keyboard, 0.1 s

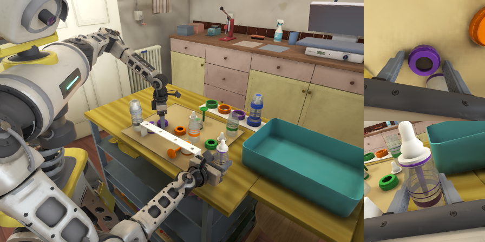R 134 549 614, 67 19 72, 73 0 -68, 50. L -108 584 934, 0 100 0, 14 0 -99, 70. Base. Camera 603, -1 53 85, 100 2 0

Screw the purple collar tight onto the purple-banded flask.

R> x10 L> d1 s1 x25
